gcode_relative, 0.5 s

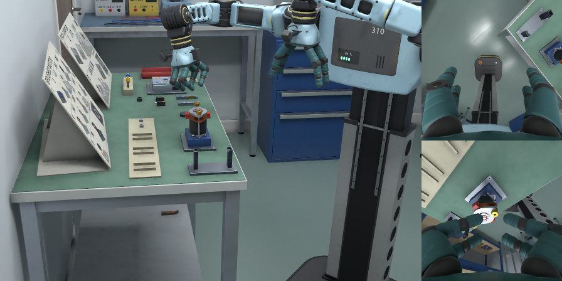R 395 -404 154, -4 25 -97, -100 -10 2, 27, tips 19 -19 109, 19 24 110, -19 23 110, -19 -23 110. L 408 -52 273, 0 0 -100, 0 -100 0, 112, tips 19 66 131, 19 -66 131, -19 -66 131, -19 66 131. Base. Camera 1591 556 657, -74 -55 -40, -60 80 2

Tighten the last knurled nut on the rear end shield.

T1 G91 G1 X-4.6 Y-3.8 Z1.9 A0.2 B-0.3 C51.1 S19.7
T1 M100 (thumb) 0.0 0.2 -0.2
T1 M100 (index) 0.0 -0.8 -0.3
T1 M100 (middle) 0.0 -1.6 -0.3
T1 M100 (ring) 0.0 1.0 -0.5
